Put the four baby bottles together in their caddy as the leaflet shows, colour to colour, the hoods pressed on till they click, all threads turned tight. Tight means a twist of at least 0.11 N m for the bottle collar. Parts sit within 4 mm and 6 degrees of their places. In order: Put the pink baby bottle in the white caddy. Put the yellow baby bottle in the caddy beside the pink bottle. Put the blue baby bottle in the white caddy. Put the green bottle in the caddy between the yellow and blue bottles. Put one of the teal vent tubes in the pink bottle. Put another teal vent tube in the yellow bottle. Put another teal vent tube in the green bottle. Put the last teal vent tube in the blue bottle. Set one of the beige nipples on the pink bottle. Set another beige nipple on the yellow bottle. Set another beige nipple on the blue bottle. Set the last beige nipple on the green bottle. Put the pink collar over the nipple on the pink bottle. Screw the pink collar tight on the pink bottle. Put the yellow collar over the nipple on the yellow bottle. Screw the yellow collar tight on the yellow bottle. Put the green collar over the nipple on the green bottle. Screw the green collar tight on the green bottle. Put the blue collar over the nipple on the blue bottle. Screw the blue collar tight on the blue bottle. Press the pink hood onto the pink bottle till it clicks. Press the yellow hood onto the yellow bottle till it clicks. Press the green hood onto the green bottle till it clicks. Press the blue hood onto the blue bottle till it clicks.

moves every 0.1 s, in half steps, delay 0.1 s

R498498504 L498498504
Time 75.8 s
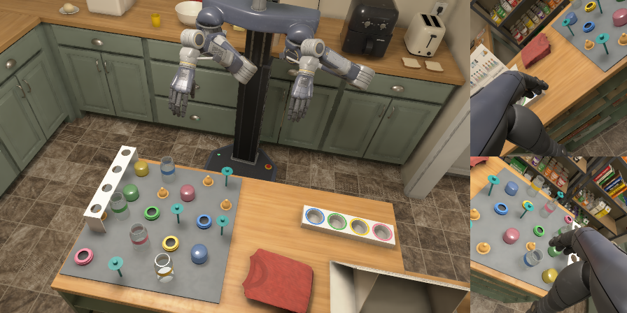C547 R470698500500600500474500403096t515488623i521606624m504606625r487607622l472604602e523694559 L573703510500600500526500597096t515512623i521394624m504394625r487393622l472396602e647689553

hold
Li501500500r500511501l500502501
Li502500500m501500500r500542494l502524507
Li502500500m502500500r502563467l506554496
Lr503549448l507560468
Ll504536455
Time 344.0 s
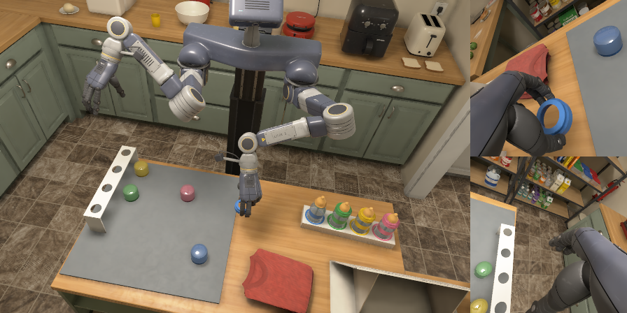C547 R410675468500600500443500418096t515488623i521606624m504606625r487607622l472604602e475669466 L529746422499600500483500598051t515487624i524422625m506422625r491459558l479459552e598666453

L605470510501444498500e566524519
L608472509503444499500r500499499l500500499e570538521
L609470508503446499500e567534526
L610468510500446500500e567536532
L613470512500444500500e564534538
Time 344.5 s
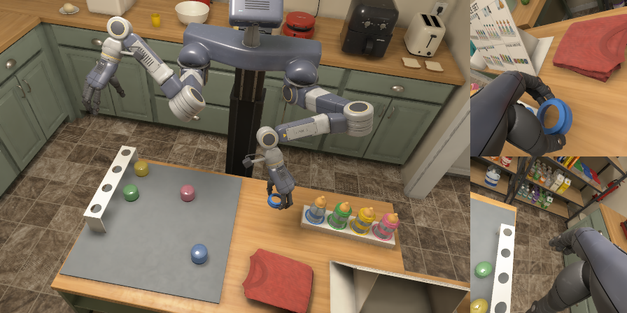C547 R410675468500600500443500418096t515488623i521606624m504606625r487607622l472604602e475669466 L558737424499600500436500577051t515487624i524422625m506422625r490458556l478458551e616669460

L618468512501444498500e562526543
L618468512501448498500e559522549
L607476511501456498500e551518547
L591486508501464498500e538506542
L557500504500476500500e521496527
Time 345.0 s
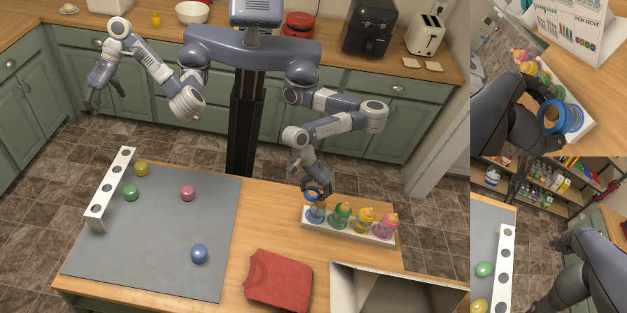C547 R410675468500600500443500418096t515488623i521606624m504606625r487607622l472604602e475669466 L592729427499600500406499535051t515487624i524422625m506422625r490458556l478458551e635676476

L527510503500488500500e508492512
L509508504
hold
hold
hold
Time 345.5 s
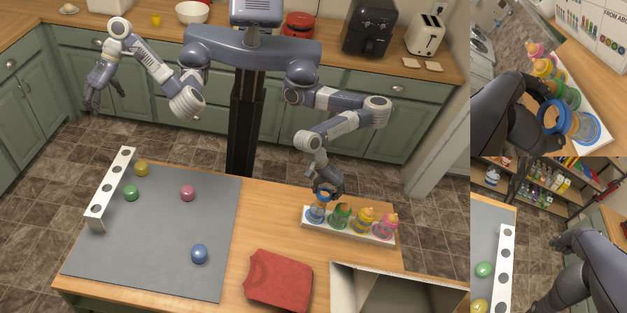C547 R410675468500600500443500418096t515488623i521606624m504606625r487607622l472604602e475669466 L598731428499600500404499527051t515487624i524422625m506422625r490458556l478458551e637675478

L499498502
hold
L497498501
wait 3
L501516503502500505500e501498503
L502536501503500512500e508506510
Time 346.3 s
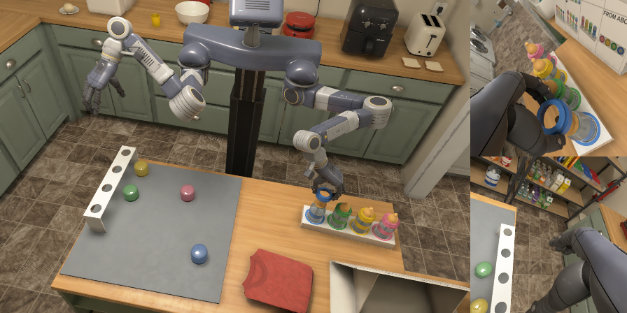C547 R410675468500600500443500418096t515488623i521606624m504606625r487607622l472604602e475669466 L597730428499600500404499527051t515487624i524422625m506422625r490458556l478458551e636675477

L506542501503500517500e512508517
L509542500505500518500e515502520
L506532501505500518500e513498519
L504520502505500518500t504467492r500499500e510504516
L497510503e506502507
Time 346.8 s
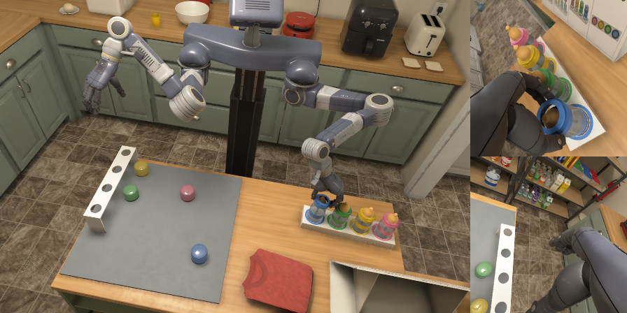C547 R410675468500600500443500418096t515488623i521606624m504606625r487607622l472604602e475669466 L598741427485599504405484526051t515487624i524422625m506422625r490458556l478458551e640676482

L491504505499500502500
L489500504496500489500
L491500505494500480500
L494502504493500477500
L497502503493500477500e476504467
